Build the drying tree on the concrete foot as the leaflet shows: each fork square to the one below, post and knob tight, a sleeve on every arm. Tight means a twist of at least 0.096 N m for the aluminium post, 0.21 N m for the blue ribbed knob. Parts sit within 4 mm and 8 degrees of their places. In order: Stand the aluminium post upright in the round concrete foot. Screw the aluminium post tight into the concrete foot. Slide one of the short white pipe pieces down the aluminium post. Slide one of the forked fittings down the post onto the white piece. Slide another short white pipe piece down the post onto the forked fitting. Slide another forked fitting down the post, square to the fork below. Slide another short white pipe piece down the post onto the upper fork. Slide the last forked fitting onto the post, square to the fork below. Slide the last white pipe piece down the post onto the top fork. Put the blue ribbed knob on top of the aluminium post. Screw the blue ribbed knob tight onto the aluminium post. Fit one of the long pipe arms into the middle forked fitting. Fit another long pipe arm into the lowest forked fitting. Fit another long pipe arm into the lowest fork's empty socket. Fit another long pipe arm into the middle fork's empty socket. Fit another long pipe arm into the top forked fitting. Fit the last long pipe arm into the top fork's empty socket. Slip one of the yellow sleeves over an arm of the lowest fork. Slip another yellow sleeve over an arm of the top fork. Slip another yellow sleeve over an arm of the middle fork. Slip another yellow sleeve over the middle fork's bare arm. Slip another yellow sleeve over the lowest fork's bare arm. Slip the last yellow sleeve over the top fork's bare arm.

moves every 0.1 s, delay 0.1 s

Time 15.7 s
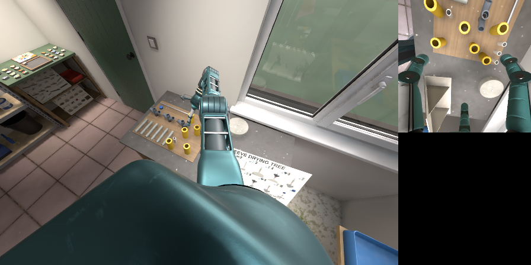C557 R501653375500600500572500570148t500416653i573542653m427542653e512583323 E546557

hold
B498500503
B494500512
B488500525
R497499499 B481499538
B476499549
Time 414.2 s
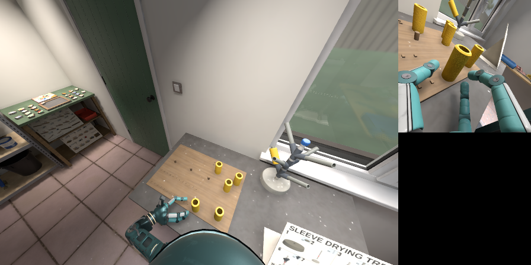C543 R485696305598517512512500401048t500436653i514508652m486508653e478649253 E508543

R527505505
R524504504
R516502503
R508501501
R503501500
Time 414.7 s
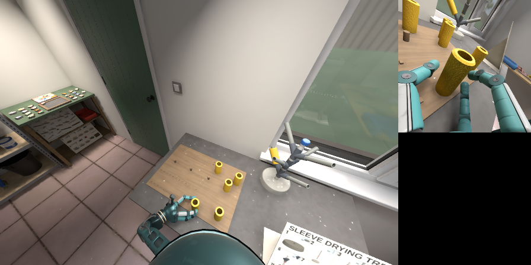C543 R495698306598517512512500401048t500436653i514508652m486508653e486651251 E508543

hold
hold
hold
Rt500521500i494497500m506497500
hold
Rt500519500i494497500m506497500
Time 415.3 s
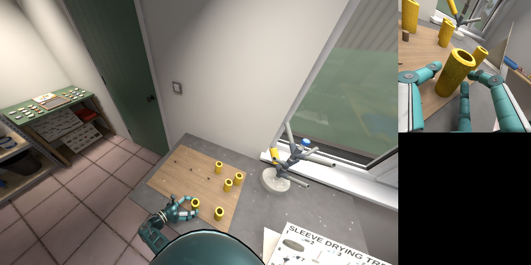C543 R495698306598517512512500401034t500451653i511506653m489507653e486651251 E508543

Rt500518499i494497500m507496499
Rt500519498i494496499m508495498
Ri492495498m510494496
Ri489494495m513493493
Ri487493493
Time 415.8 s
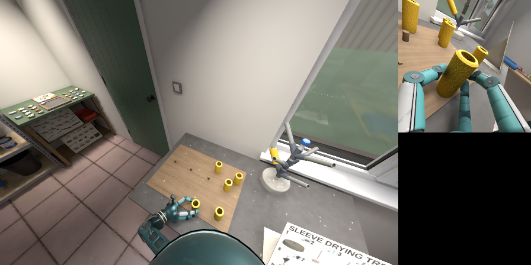C543 R495698306598517512512500401032t500452654i511506655m489506655e486651251 E508543

hold
hold
R500496501
R501491501
R504484505503502501500
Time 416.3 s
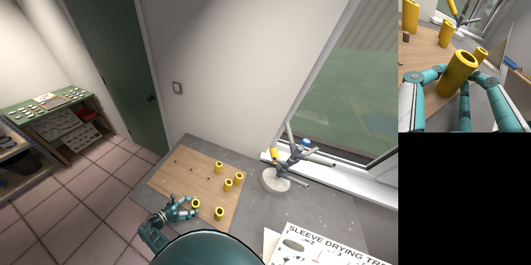C543 R496696307598517512512500401031t500452654i510506655m490506655e487652250 E508543

R508477512506504502500
R517473523511507503500
R526473533516510503500
R534472539520511504500
R538471542521511504500
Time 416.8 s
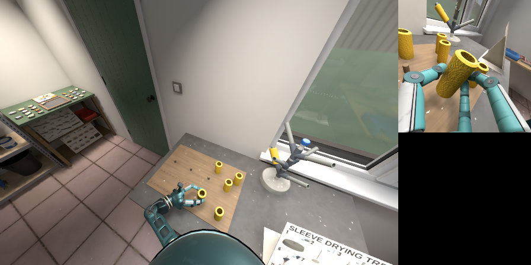C543 R507682320597522502496524403031t500452654i510506655m490506655e490651255 E508543

R540471542521511505500
R541470542522510506500
R541470542522508506500
R541470541522507506500
R542470539522506506500
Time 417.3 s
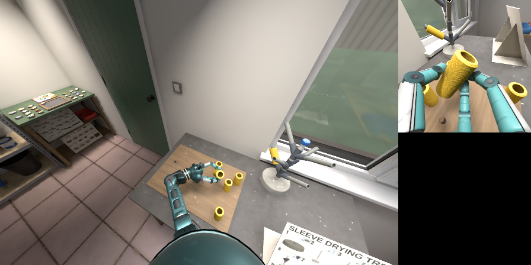C543 R529667343594535494474558423031t500452654i510506655m490506655e492647270 E508543

R543468539522505506500
R543468538522504506500
R543469537522504507500
R544469536522502507500
R544468536523501507500
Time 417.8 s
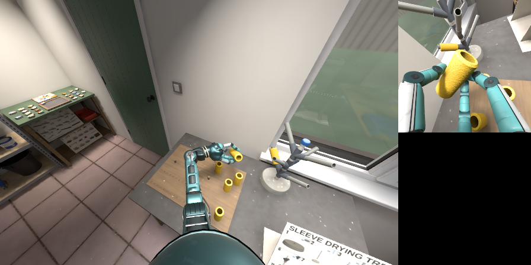C543 R553650363588547503459579455031t500452654i510506655m490506655e499639287 E508543

R544468535523501507500
R544468534522500507500
R544467533523498508500
R544466532524498508500
R544466531523497508500
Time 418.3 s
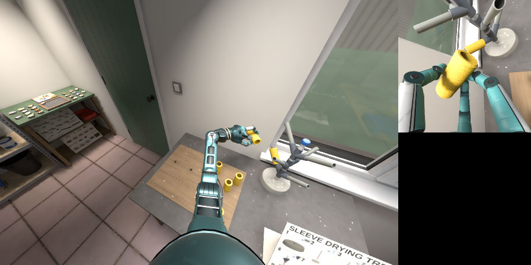C543 R578632382581553525447584491031t500452654i510506655m490506654e512627301 E508543

R545465531523496509500
R545465530524495510500
R544465528525494510500
R542466524524493510500
R539469519522493509500
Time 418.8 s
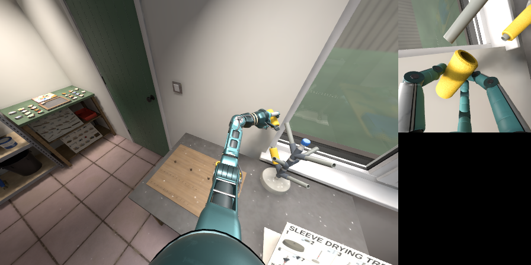C543 R602613398568549555432571521030t500452654i510506654m490506654e528611309 E508543

R531479509517495507500
R521489502512496505500
R510497498506497503500
R503501496
R499502497
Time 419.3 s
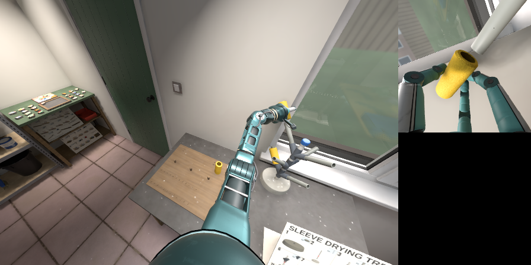C543 R612607400560543568425560528030t500452654i510506654m490506654e536607308 E508543

R499501499
hold
hold
R499503499
R498505498500501501500
R499505497
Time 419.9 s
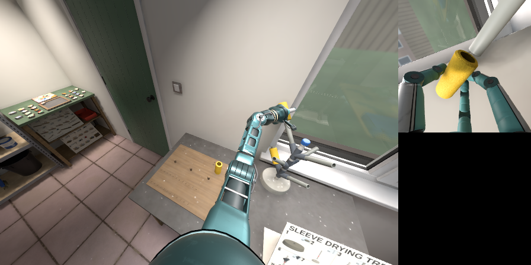C543 R612608399560543568425560528030t500452654i510506654m490506654e535609307 E508543

R500505495
R502507492
R503509488
R504513483
R505515480
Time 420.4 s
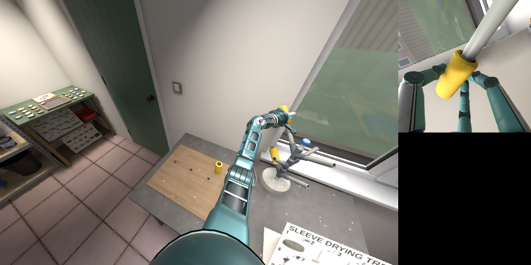C543 R613612395560543567425559529030t500452654i510505654m490506654e535615303 E508543

R505517478
R504517478
R505518478
R505517479
R504514482
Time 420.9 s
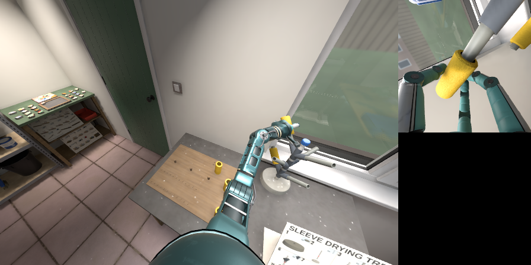C543 R615622383560543567425559529030t500452654i509505654m490506654e535626294 E508543

R503512485
R502509489
R501506493
R501503497
hold
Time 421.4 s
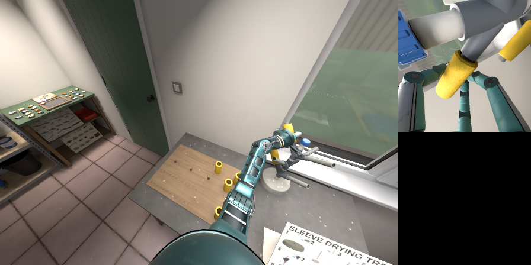C543 R617627376560543567425559529030t500452654i509505654m490506654e534630289 E508543

hold
hold
Rt500480498i503502500m497502500
Ri505503500m495503500
Rt500480498i507504501m493504501
Rt500487499i502501501m498501501
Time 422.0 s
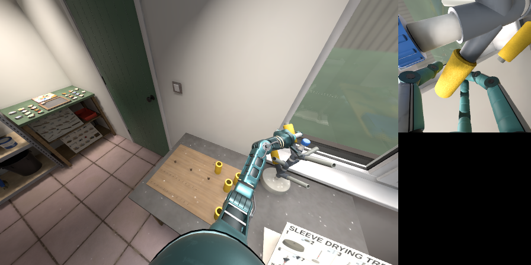C543 R617627376560543567425559529046t500435653i512507654m488507654e534630289 E508543

Rt500498500i499499500m501499500
Rt500504500i498499499m502499499
Rt500507501
hold
hold
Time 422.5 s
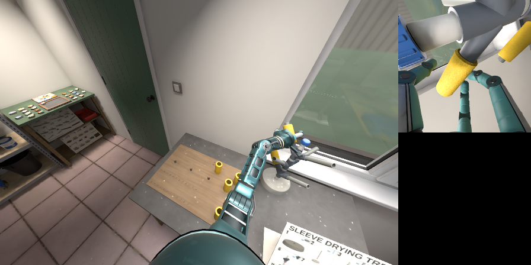C543 R617627376560543567425559529047t500434653i513507654m487507654e534630289 E508543

hold
hold
hold
R497497496
R493495492
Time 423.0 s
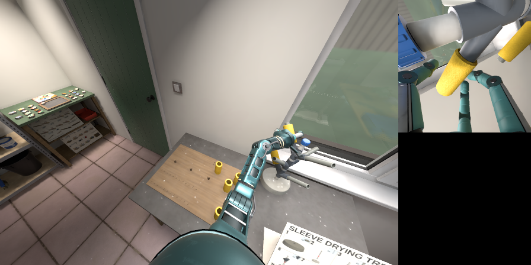C543 R617627376560543567425559529046t500435653i513507654m487507654e534631289 E508543

R487491486
R480490483500501501500
R472495486501501504500t500501499i501500499m499500499
R464504493502501507500
R456517500502502511500
